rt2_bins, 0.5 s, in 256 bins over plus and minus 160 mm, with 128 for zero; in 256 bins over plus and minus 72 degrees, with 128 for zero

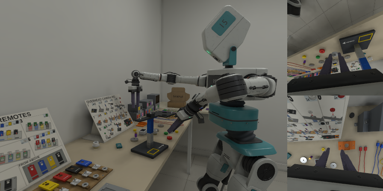R 601 -401 178, 0 0 -100, -66 -76 0, 46. L 405 -4 101, 43 -49 -76, 76 65 1, 25. Base. Camera 658 953 429, -9 -99 -12, -100 9 0

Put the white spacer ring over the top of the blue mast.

0 128 128 128 128 128 128 164 127 181 198 129 127 135 255 128 128 128
